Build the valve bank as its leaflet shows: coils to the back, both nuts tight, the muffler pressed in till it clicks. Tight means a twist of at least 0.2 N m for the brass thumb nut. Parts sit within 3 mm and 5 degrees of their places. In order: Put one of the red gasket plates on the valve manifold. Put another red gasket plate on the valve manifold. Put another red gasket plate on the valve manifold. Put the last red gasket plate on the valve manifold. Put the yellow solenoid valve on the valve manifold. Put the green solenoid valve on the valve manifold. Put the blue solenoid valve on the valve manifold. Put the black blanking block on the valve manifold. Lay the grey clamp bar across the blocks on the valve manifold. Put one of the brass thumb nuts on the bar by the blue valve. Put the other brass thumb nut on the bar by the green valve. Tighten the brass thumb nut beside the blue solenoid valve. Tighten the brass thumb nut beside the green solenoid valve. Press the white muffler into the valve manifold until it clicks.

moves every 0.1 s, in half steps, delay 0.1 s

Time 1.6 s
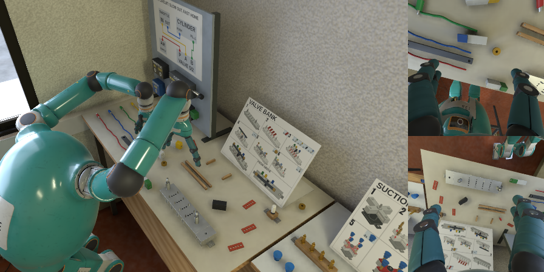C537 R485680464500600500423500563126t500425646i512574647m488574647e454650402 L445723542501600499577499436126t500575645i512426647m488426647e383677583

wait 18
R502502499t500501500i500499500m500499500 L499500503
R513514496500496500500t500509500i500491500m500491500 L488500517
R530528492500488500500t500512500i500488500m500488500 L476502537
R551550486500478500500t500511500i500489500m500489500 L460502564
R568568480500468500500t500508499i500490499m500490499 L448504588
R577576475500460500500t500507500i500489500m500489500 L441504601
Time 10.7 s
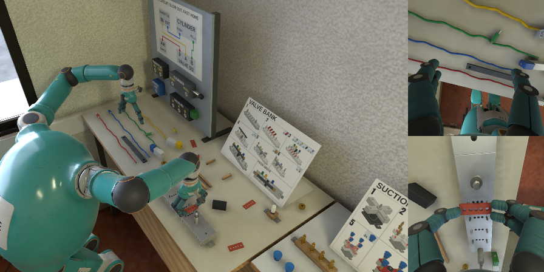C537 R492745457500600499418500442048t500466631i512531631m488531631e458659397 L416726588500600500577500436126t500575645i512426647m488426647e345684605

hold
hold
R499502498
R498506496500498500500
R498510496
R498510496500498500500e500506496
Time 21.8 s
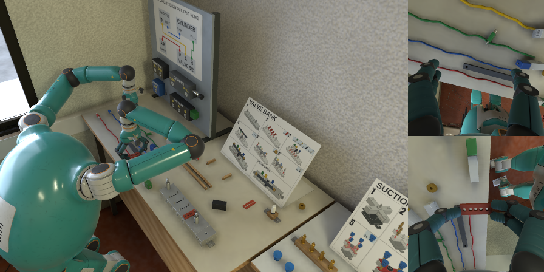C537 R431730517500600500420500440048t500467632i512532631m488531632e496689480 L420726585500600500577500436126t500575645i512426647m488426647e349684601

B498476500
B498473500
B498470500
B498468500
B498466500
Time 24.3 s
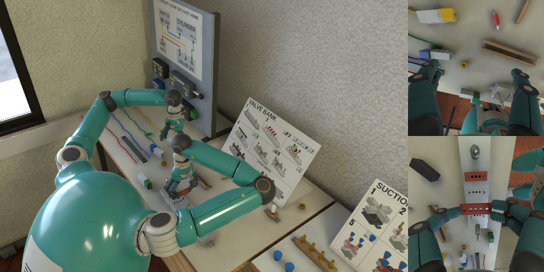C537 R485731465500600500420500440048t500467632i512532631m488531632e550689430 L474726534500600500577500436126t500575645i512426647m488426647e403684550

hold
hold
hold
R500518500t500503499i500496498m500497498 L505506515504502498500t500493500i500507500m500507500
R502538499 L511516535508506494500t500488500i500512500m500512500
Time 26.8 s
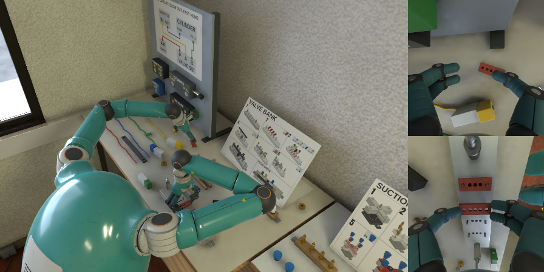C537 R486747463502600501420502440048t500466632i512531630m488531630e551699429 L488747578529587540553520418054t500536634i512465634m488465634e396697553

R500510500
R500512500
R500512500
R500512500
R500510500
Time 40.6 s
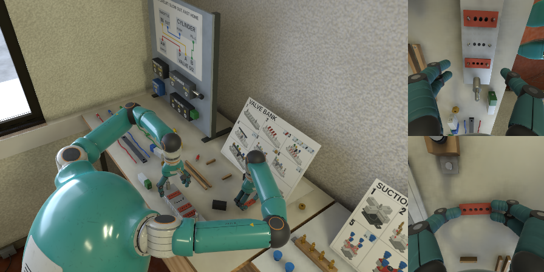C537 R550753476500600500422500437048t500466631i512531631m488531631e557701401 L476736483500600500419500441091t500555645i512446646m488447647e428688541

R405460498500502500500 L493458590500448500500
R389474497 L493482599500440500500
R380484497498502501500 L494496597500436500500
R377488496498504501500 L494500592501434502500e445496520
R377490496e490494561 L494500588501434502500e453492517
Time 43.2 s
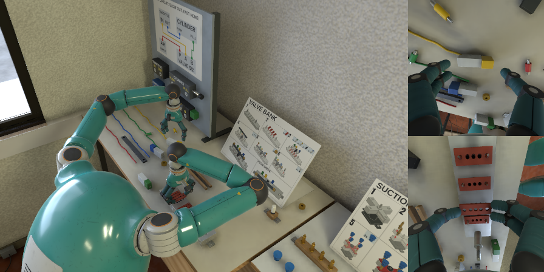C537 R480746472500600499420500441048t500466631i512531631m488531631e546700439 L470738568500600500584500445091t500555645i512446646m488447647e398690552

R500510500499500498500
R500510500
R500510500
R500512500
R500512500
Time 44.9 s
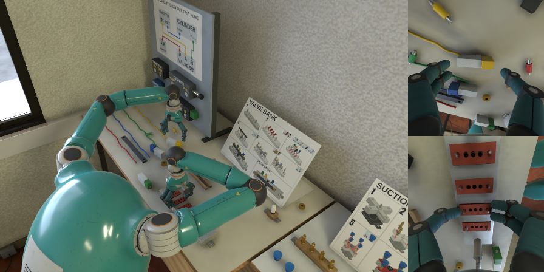C537 R480750472502600499420501441048t500466631i512531631m488531630e546702439 L470740568500600500584500445091t500555645i512446646m488447647e398691552

L500536500
L498536501
L500532500
L500522500
L500516500
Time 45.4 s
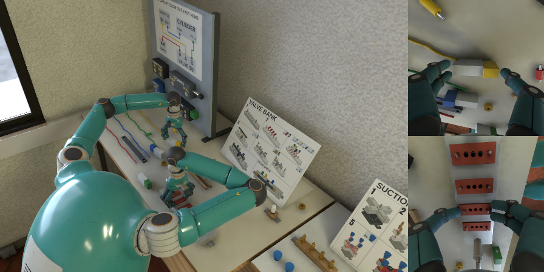C537 R480750472502600499420501441048t500466631i512531631m488531630e546702439 L470749568500600500583500444091t500555645i512446646m488447647e397694553

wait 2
L500500500
hold
Rt500503499i500498499m500497499 Lt500497500i500505500m500504500
Rt500501500i500499500m500499500 Lt500496500i500506500m500505500
R500498500t500499501i500501501m500501501 Li500506500m500505500
Rt500498502i500502503m500502503 Lt500497500i500506500m500505500
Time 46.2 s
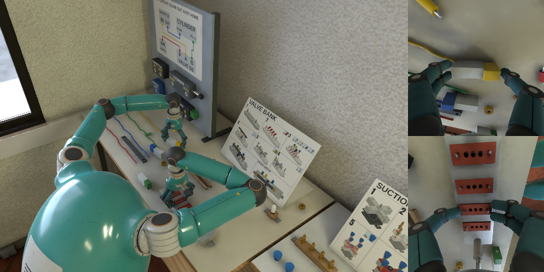C537 R480750472502600499420501441048t500466631i512531631m488531630e546702439 L470750568500600500583500444084t500552645i512450646m488450646e397695553

Rt500496505i500504505m500504505 Li500506499m500505500
Rt500496505i500505505m500505506 Lt500502500i500501500m500505499
Ri500504504m500504505 Lt500497500i500503500m500502500
Rt500495503i500503503 Lt500489500i500507500m500506500
Rt500497501 Lt500481499i500513500m500510500
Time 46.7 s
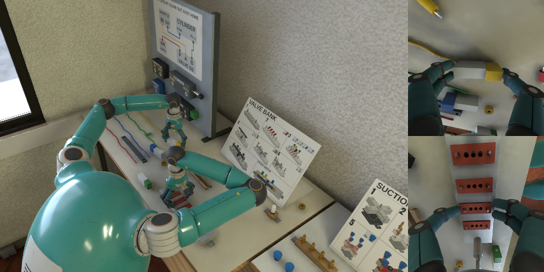C537 R480749472502600499420501441055t500463636i512536637m488535636e546701439 L470750568500600500583500444081t500552645i512454646m488454646e397695553

Rt500497500m500503502 Lt500482499i500513500m500512500
Rt500500499 Lt500480499i500516499m500515499
R502504499t500501500m500504503
R502498499i500499500 Li500516499
R502484499
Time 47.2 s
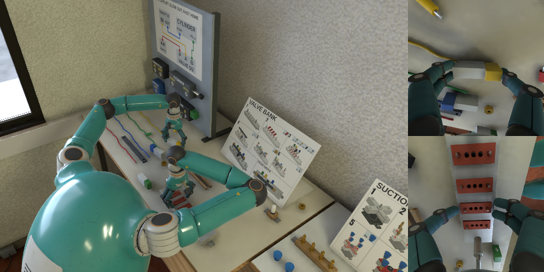C537 R480749472501600499420500441059t500461637i512538638m488536637e546701439 L470750568500600500583500444078t500550645i512454646m488454646e397695553

R509470500
R535456503m500499499
R564452504e528446439
R589456505501500502500e532452420
R602462508e532476415 L500496500
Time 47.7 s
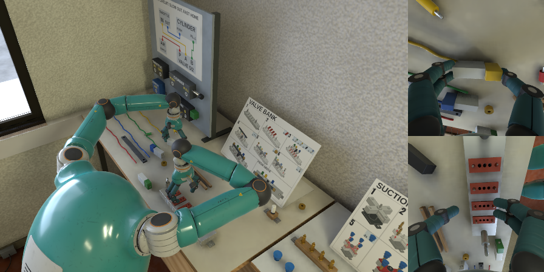C537 R490739473502600499420501441059t500462637i512537638m488538639e551692428 L470750568500600500583500444078t500550645i512454646m488454646e397695553

R606472508e524490426 L502482499
R608472507 L502462495
R606472506502500499500 L505442473500494500500
R606472508 L507432447500488500500
R604474507 L512444420500478500500
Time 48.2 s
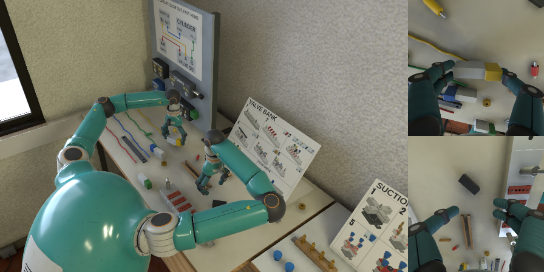C537 R519731475500600500420500441059t500462637i512537638m488538638e555690411 L471741564500600500585500447078t500550645i512454646m488454646e397690552

R597476508500500500500e504484471 L516460401500468500500
R581480507e498476479 L516476392500460500500e509488496
R565486506e499482485 L517482389500456500500e523478493
R542498504 L516486387498452501500
R522506500 L517486389498450501500
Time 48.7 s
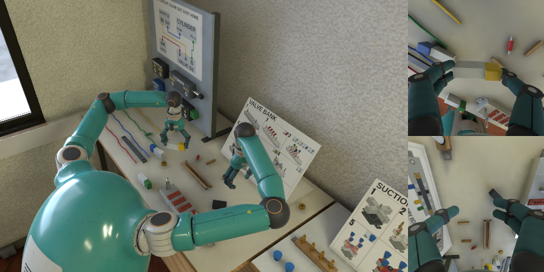C537 R541726477499600500420499441059t500462637i512537638m488538638e555686406 L475732537500600500597500477078t500550645i512454646m488454646e403684550

R509504500 L517484386499450498500
R503502501 L517486389499450498500
L517486389500448500500
L517486389498450501500
L517486386497454499500e560468464
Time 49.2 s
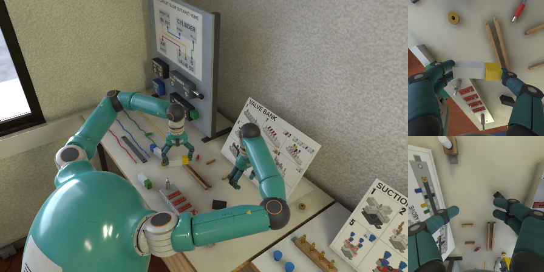C537 R543727477500600500420500441059t500462637i512537638m488538638e555687405 L479728506501600500597499524078t500550645i512454646m488454646e417679544

L517488389499458498500
L515498395500462500500
L515514403500468500500
L510534430499480498500
L506548457497492499500
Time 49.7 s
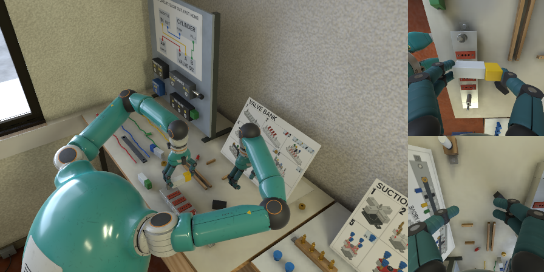C537 R543726477500600500420500440059t500462637i512537638m488538638e555687405 L483729478501600500583499555078t500550645i512454646m488454646e433674533

L502546481
L500534496
L500516500
hold
L500500500
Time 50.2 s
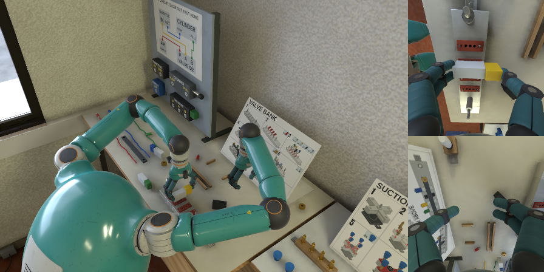C537 R543726477500600500420500440059t500462637i512537638m488538638e555687405 L484738474501600499582500557078t500550645i512454646m488454646e436678533

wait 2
L499502498499500498500
L497506495
L498508496
L499508498
L500508500
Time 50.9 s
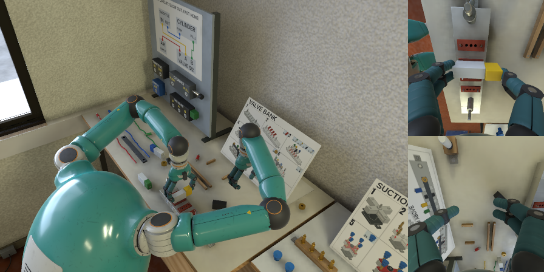C537 R543726477500600500420500441059t500462637i512537638m488538638e555687405 L483739474502600499582499557078t500550645i512454646m488454646e436679533

L500508500
L500508500
L500506500
L500506500
L500506500
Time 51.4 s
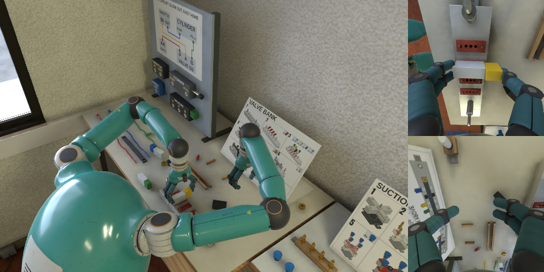C537 R543727477500600500420500441059t500462637i512537638m488538638e555687405 L483741474502600499582499557078t500550645i512454646m488454646e436680533

L500506500
L500500500
hold
L500500500
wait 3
Lt500483499i500513499m500512500
Lt500493500i500506500m500505500
Lt500501500i500499500m500499500
L500498500t500502500i500498500m500498500
L498486501t500503500i500497500m500497500
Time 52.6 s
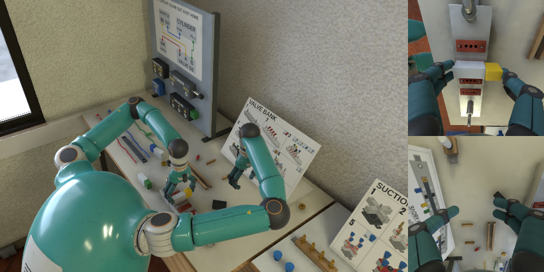C537 R543726477500600500420500440059t500462637i512537638m488538638e555687405 L483741474502600499582499557082t500552645i512453646m488453646e436680533

L496474504502502499500t500503500i500496500m500496500
L482476513502512499500t500504500i500494500m500494500
L468484520500526500500t500502500
L461492528500544500500t500500501
L461496528501562502500t500498500m500499500
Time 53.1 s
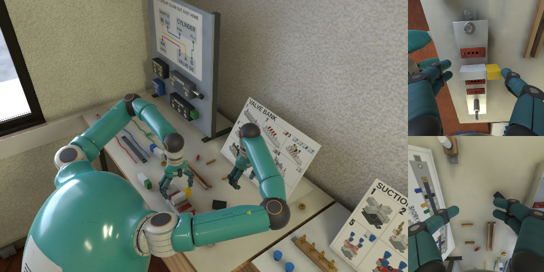C537 R543726477500600500420500441059t500462637i512537638m488538638e555687405 L477736478502600499592498540092t500556645i512447646m488447646e430678537

L463498525501568502500
L467498523501568502500
L469500522501568502500
L469500522501570502500
L467500523500570500500
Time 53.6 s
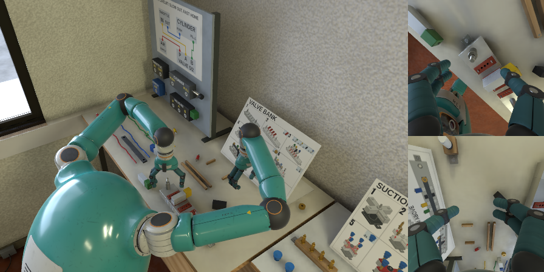C537 R543727477500600500420500441059t500462637i512537638m488538638e555687405 L468736484501600499597499477090t500554645i512447646m488447646e421683543

L467500523500570500500e462506519
L464500527501570502500e461506517
L459500529501566502500
L445500538501552502500
L432500547501536502500
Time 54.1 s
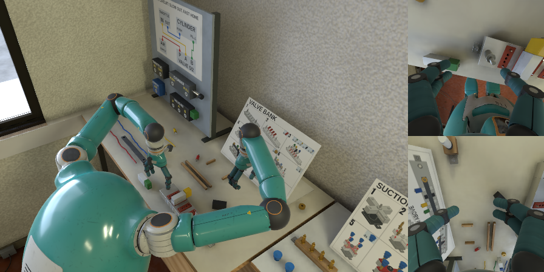C537 R543726477500600500420500441059t500462637i512537638m488538638e556687405 L457736492501600500567499426090t500554645i512447646m488447646e408686549

L428502549500518500500
L435504545
L455508531
L475510517
L490508507501500502500
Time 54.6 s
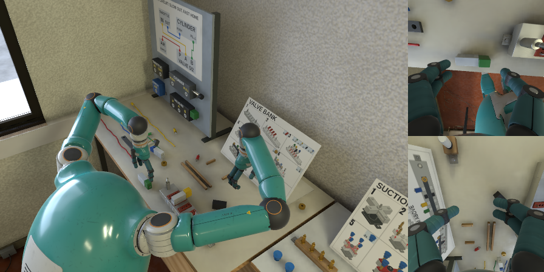C537 R543726477500600500420500440059t500462637i512537638m488538638e556687405 L443738502501600500561499421090t500554645i512447646m488447646e387688553

hold
hold
hold
L501510502
L501522502
L501532502
